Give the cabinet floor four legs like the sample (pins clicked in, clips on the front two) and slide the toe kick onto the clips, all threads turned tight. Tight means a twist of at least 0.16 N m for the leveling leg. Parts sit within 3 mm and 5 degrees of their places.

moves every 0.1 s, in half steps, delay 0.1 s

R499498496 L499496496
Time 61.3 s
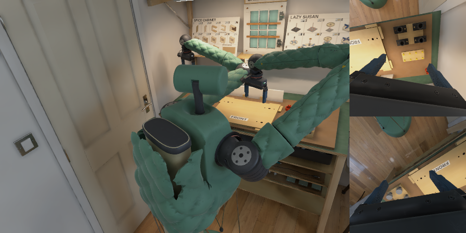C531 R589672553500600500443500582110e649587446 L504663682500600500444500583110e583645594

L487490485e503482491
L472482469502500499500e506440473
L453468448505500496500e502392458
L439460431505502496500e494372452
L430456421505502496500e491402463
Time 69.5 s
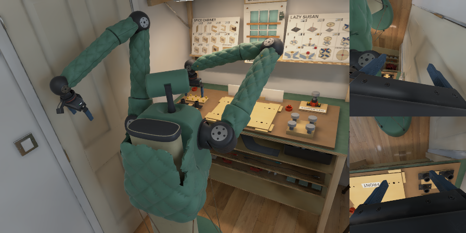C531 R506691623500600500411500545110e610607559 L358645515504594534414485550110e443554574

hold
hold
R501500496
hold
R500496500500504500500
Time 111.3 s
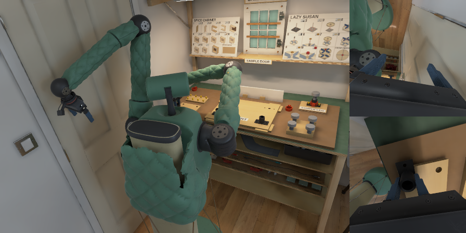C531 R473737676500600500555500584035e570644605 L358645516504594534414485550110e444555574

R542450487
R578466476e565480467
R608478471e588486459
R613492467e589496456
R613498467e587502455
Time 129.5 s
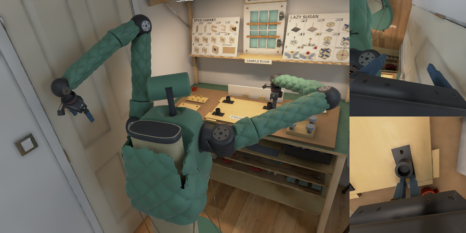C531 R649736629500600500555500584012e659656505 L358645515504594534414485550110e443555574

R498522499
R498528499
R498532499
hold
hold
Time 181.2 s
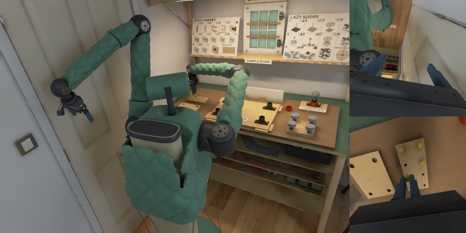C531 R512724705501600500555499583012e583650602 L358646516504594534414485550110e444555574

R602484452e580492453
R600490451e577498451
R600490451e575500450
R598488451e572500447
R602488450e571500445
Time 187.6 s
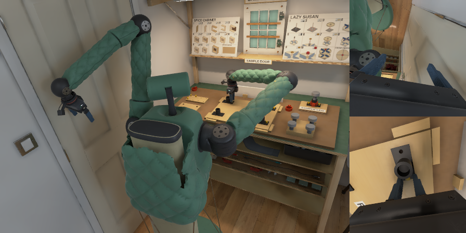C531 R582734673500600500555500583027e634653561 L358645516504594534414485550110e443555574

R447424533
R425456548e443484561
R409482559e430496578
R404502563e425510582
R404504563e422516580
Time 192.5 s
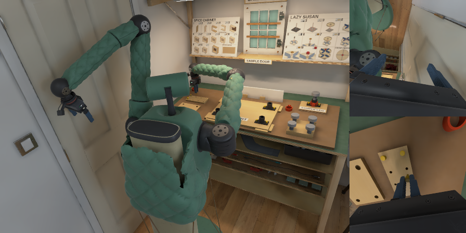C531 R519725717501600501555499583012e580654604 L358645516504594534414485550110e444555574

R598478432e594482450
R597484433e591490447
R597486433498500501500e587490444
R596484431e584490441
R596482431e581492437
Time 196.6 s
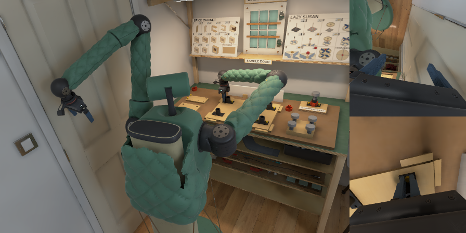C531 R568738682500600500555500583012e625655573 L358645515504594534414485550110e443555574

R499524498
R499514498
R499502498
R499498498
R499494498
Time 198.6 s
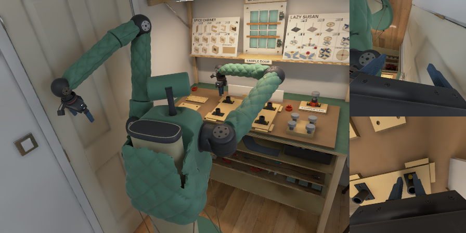C531 R562724685500600500555500583027e622649574 L358645515504594534414485550110e443555574

R401504545
R401506545
R400506543
R402506541e418518561
R402504541e413516558
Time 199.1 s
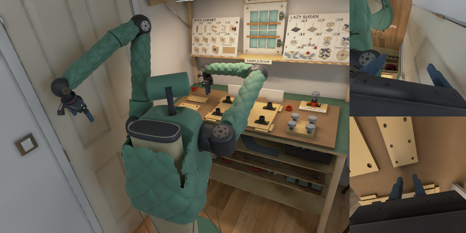C531 R533726698500600499555501583027e599650593 L358645516504594534414485550110e443555574

R402504541e409518557
R402506543
R402508543
R408508541
R415508536
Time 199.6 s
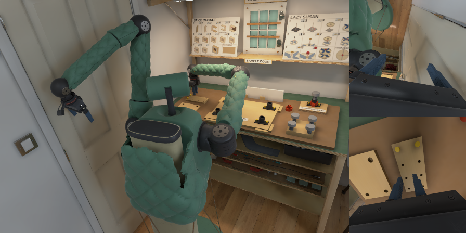C531 R508728710500600499555501583027e576654605 L358646516504594534414485550110e444555574

R430512530
R446518521
R470520511
R485518505
R500508500
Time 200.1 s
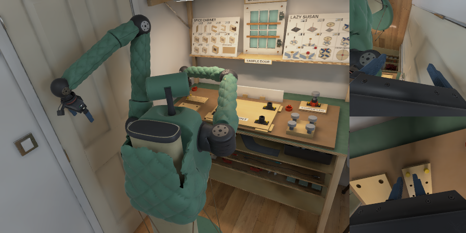C531 R495733716500600499555500583027e564659611 L358645516504594534414485550110e444555574

hold
hold
hold
hold
hold
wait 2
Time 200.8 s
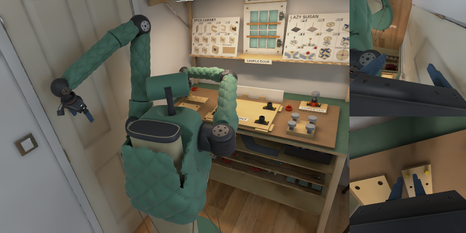C531 R495734716500600500555500583027e564660611 L358645516504594534414485550110e444555574

hold
R501496496
R503496495
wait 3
R501510498
R501522498
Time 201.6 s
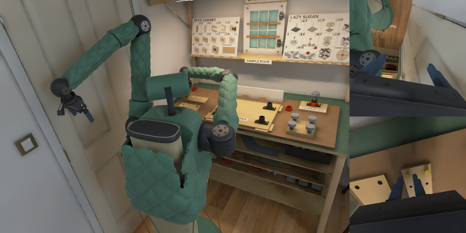C531 R496733715500600500555500583027e564660611 L358645516504594534414485550110e444555574

R501526496
R501516498
R501506498
hold
hold
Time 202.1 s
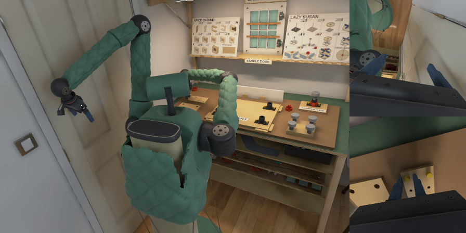C531 R496739715500600499555500583027e564662611 L358645516504594534414485550110e444555574

R501496498502500499473
hold
hold
hold
hold
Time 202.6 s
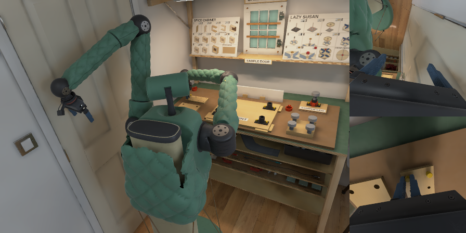C531 R496739716500600500555500583012e565662611 L358645516504594534414485550110e444555574

hold
R501476496
R502452493
R513430479
R527424458e538456480
R547440433e569454466
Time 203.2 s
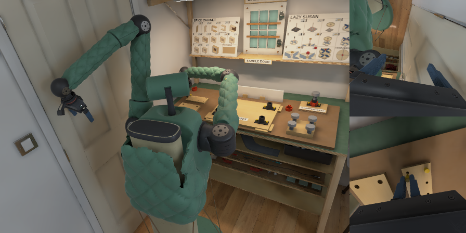C531 R497729713501600501555499583012e570654608 L358646516504594534414486550110e444555574

R560466415e590468458
R569484404e600476451
R569488404e595480448
R567490404e590482445
R566492402e589486441
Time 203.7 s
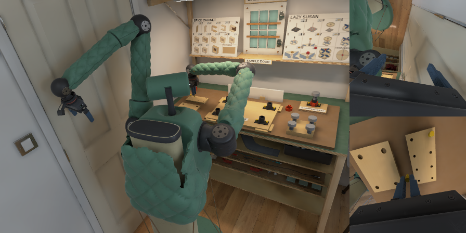C531 R511722694500600501555499583012e590646597 L358645515504594534414485550110e444555574

R568488400e589484435
R568490402e584486432
R568490402
R570490401498500501500
R568492402
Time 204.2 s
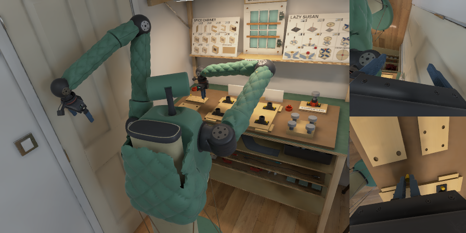C531 R530720666500600501555499583012e617639574 L358645515504594534414485550110e443555574

R570490401e573496419
R568490402e568496416
R567492404e566500415
R564502407e564508416
R556514418e555516427
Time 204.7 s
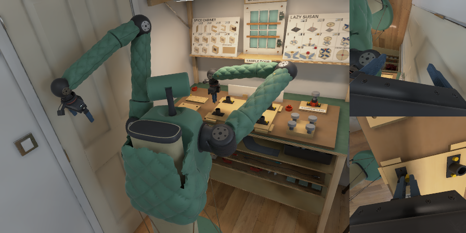C531 R546718644500600501555499583012e633638556 L358645515504594534414485550110e443555574

R541534442e538528455
R523548466e523530480
R507546488e509526501
R499532496e502518508
R496514499e500512508
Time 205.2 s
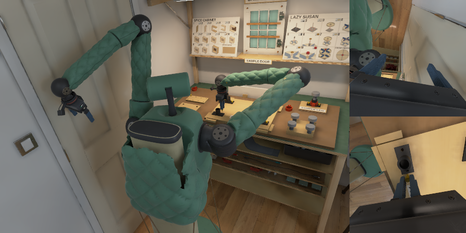C531 R555728631500600500555500583012e642643545 L358645515504594534414485550110e444555574

Re500508506
hold
hold
hold
hold
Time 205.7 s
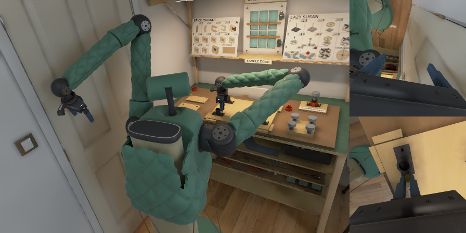C531 R555729631500600500555500583012e642643545 L358645515504594534414485550110e444555574

hold
hold
R496496501
R494496502
hold
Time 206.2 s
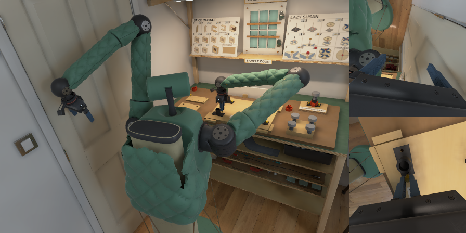C531 R555729631500600500555500583012e642643545 L358645515504594534414485550110e443555574

R498498499
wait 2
R498508499
R498520499
R499524498
R499520498
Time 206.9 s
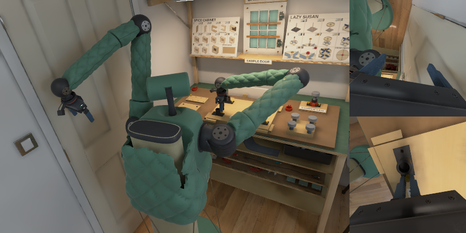C531 R555731631500600500555500583012e641645546 L358645515504594534414485550110e444555574

R498516499
R498514499
R498508499
hold
hold
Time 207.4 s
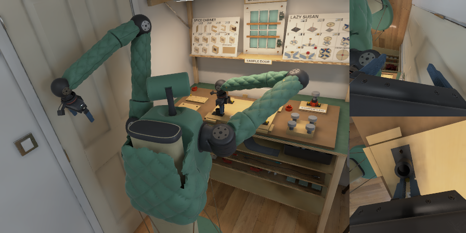C531 R555735631500600500555500583012e642647547 L358645515504594534414485550110e443555574

R498512499e498506507
R498520499e500508506
R498522499
R498522499
R498528499
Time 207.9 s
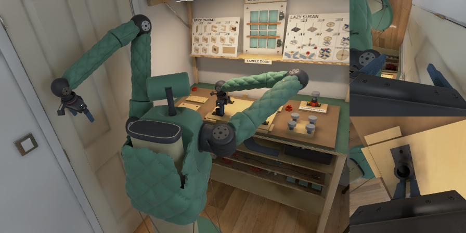C531 R555737631500600500555500583012e641647547 L358645515504594534414485550110e444555574

R500532500
R500526500
R500522500
R500510500
R499500498
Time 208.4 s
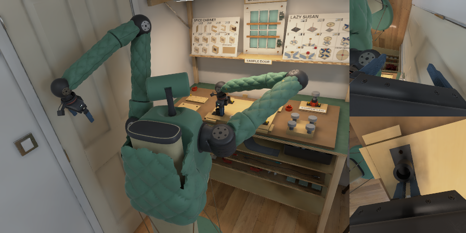C531 R555739631500600500555500583012e641648548 L358645515504594534414485550110e444555575

R499494498
R499492498
R500490500
hold
hold
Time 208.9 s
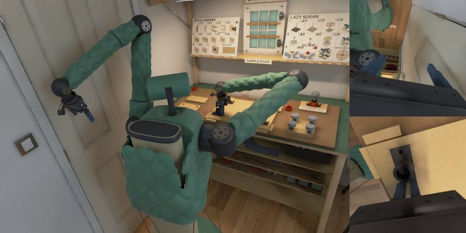C531 R555739631500600500555500583012e642648548 L358645516504594534414485550110e444555574

hold
R498496499
hold
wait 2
R499498498500500500515
hold
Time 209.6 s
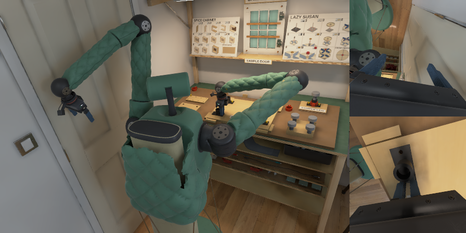C531 R555739631500600500555500583012e642648548 L358645515504594534414485550110e443555574

hold
hold
R498496499
R498472499
R497442503
R486424521
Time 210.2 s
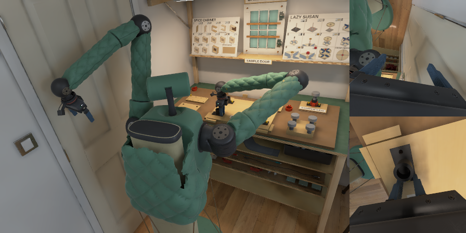C531 R555737631500600500555500583027e642647547 L358645515504594534414485550110e444555574

R472426546e467468535
R458448574e450476563
R446478592e442496583
R443500599e436510593
R443504601e432514592
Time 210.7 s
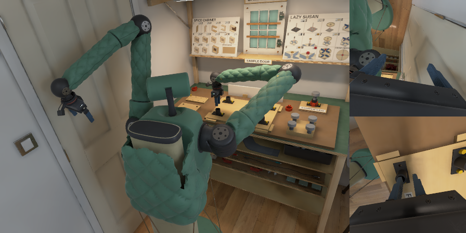C531 R546723648500600500555500583027e630641562 L358645515504594534414485550110e444555574

R443504599e429516589
R445504594e427520583
R444502597e425524582
R444504599e420530581
R443504601e415528578
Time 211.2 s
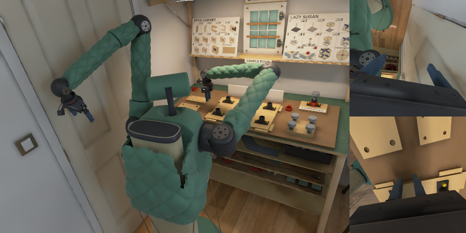C531 R533725671500600499555500583027e615644579 L358645516504594534414485550110e443555574

R446506598e413530573
R447504600e408532570
R446504598e402538570
R448504596e398538565
R448502596
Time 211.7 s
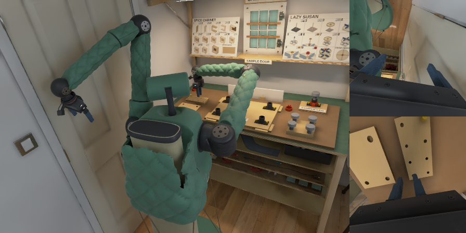C531 R518726698500600499555501583027e592650597 L358645516504594534414485550110e443555574

R450504595
R451504592
R459512577
R469520557
R483522534
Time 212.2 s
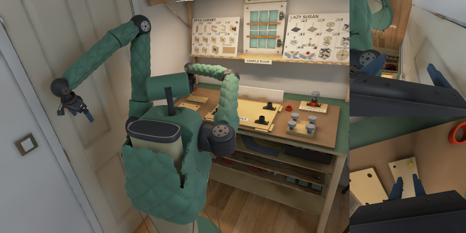C531 R505729722500600499555501583027e564660610 L358645516504594534414485550110e444555574

R495522516
R501512504
hold
hold
hold
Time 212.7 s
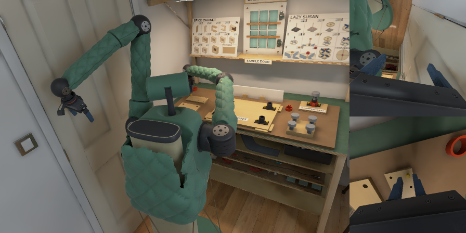C531 R503733727500600500555500583027e557665613 L358645516504594534414485550110e444555574

hold
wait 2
R501496496
hold
R501496496
R503496495
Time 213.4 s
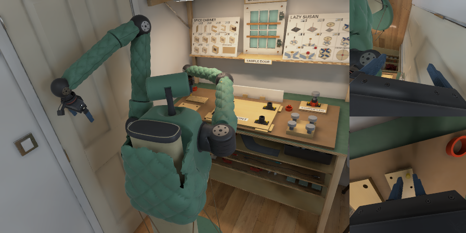C531 R503733727500600500555500583027e557665613 L358645516504594534414485550110e444555574

hold
R503496495
hold
hold
R501510498
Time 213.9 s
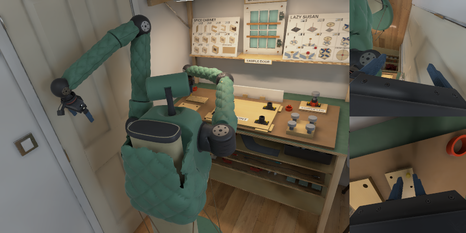C531 R503733727500600500555500583027e558664613 L358645516504594534414485550110e444555574

R501522498
R501524498
R501514498
R501506498
hold
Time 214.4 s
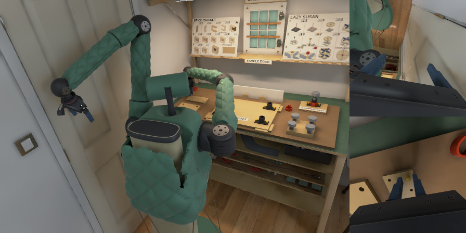C531 R503738727500600500555500583027e558667613 L358645516504594534414485550110e444555574

R501496496500500500473
hold
hold
hold
hold
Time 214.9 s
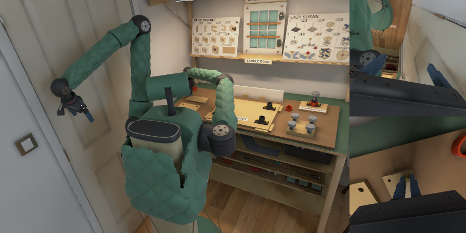C531 R503739727500600500555500583012e558667613 L358645516504594534414485550110e444555574

hold
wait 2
R501478498
R503458495
R509436481
R517430459
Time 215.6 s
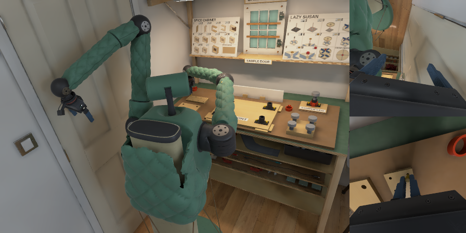C531 R503732726500600500555500583012e560663612 L358646516504594534414485550110e444555574

R531444432
R540468411e593458461
R546482398
R544488399
R542488399
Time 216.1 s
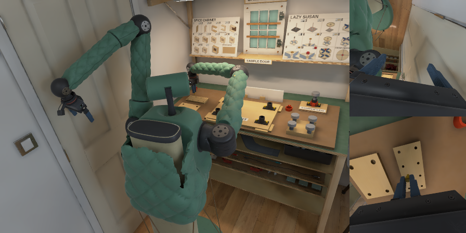C531 R513723704500600501555499583012e584650601 L358645515504594534414485550110e444555574

R544488397
R544486397
R544488397
R544488397e574482442
R544488399e569482439
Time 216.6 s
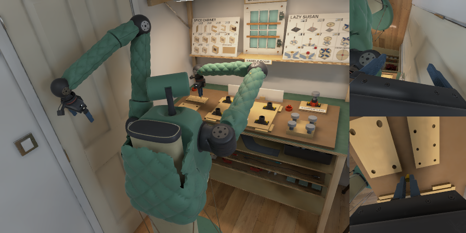C531 R523721681500600501555499583012e603645588 L358645515504594534414485550110e443555574

R546488398e570484435
R546488398e569490433
R544488399e567490431
R543490401e561494433
R542502406e559500434
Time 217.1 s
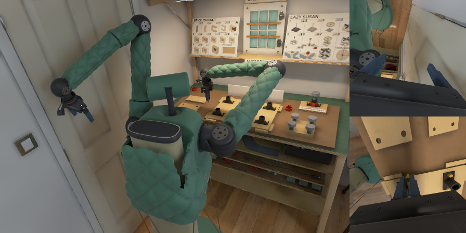C531 R535718653500600501555499583012e624638566 L358645516504594534414485550110e443555574

R537518416e550512445
R524536442e534522469
R512546469e517526493
R503542489
R499528496
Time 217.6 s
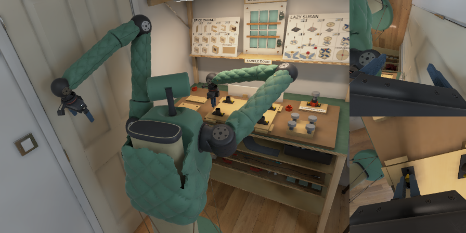C531 R541727640500600500555500583012e632642559 L358645515504594534414485550110e444555574

R499512498
hold
hold
hold
hold
